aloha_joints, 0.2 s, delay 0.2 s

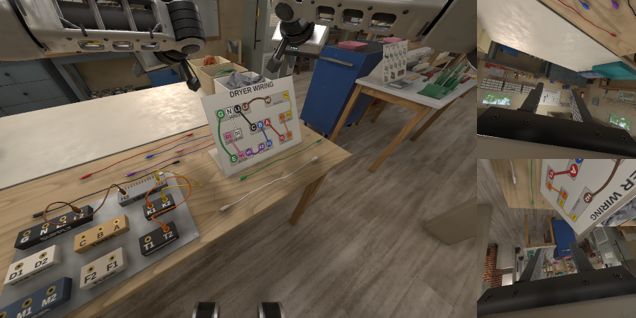R joints 112 20 -100 74 62 -91 -95, 633 -180 1167, 61 -43 -67, 57 82 0, 50. L joints 114 23 -109 84 53 -105 -75, 595 245 1165, 52 72 -46, -81 59 0, 50. Torso joints 420. Base. Head 0 45. Camera 121 0 1296, 71 0 -71, 0 -100 0
[1.988, 0.406, -1.898, 1.462, 0.923, -1.824, -1.315, 0.46, 1.958, 0.355, -1.744, 1.287, 1.088, -1.580, -1.656, 0.46, 0.420, 0.000, 0.000, 0.000, 0.002, 0.785]

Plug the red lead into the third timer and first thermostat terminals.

[1.984, 0.397, -1.899, 1.448, 0.923, -1.821, -1.319, 0.46, 1.954, 0.353, -1.745, 1.279, 1.087, -1.574, -1.661, 0.46, 0.420, -0.054, -0.004, 0.133, 0.001, 0.785]
